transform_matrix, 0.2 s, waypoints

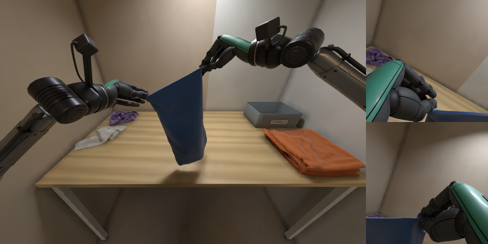R 569 -70 473, 44 61 -65, 67 26 70, 0, tips 16 42 123, 22 51 126, 5 47 125, -13 47 122, -28 49 109. L 547 131 391, 58 -71 -40, -80 -59 -11, 0, tips 17 -37 124, 22 -53 126, 3 -48 125, -11 -43 119, -28 -49 109. Base. Head 0 24. Camera 147 0 523, 86 0 -52, 0 -100 0
right matrix: -0.601 0.666 0.441 0.569 0.743 0.264 0.615 -0.070 0.293 0.698 -0.654 0.473; gripper: 0.000; thumb: 0.016 0.042 0.123; index: 0.022 0.051 0.126; middle: 0.005 0.047 0.125; ring: -0.013 0.047 0.122; little: -0.028 0.049 0.109
left matrix: 0.159 -0.801 0.578 0.547 -0.385 -0.589 -0.710 0.131 0.909 -0.110 -0.402 0.391; gripper: 0.000; thumb: 0.017 -0.037 0.124; index: 0.022 -0.053 0.126; middle: 0.003 -0.048 0.125; ring: -0.011 -0.043 0.119; little: -0.028 -0.049 0.109
base: 0.000 0.000 0.000
head: 0.001 0.421

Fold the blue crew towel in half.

right matrix: -0.642 0.629 0.440 0.570 0.740 0.355 0.572 -0.063 0.204 0.692 -0.692 0.488; thumb: 0.022 0.081 0.098; index: 0.018 0.024 0.112; middle: 0.005 0.036 0.118; little: -0.028 0.050 0.109
left matrix: 0.127 -0.812 0.570 0.544 -0.312 -0.578 -0.754 0.124 0.942 -0.082 -0.326 0.378; thumb: 0.022 -0.080 0.099; index: 0.017 -0.023 0.111; middle: 0.005 -0.037 0.118; ring: -0.011 -0.043 0.118
